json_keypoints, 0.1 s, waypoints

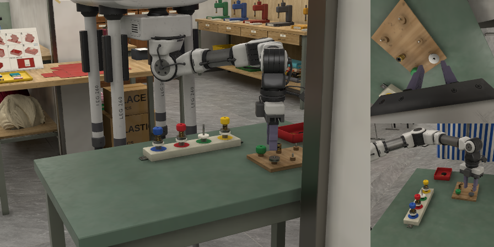R 844 -1 69, 0 0 -100, 85 -52 0, 43. Base. Camera 1895 -846 500, -84 46 -27, 49 87 -3
{"arm": {"points": [844.1, -0.8, 189.3, 817.1, 15.6, 69.4, 870.5, -17.2, 69.2]}, "base": [0.0, 0.0, 0.000]}

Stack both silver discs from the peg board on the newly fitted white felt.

{"arm": {"points": [851.7, 1.2, 178.6, 825.5, 17.5, 58.5, 879.3, -14.7, 58.8]}, "base": [0.5, 0.0, 0.001]}
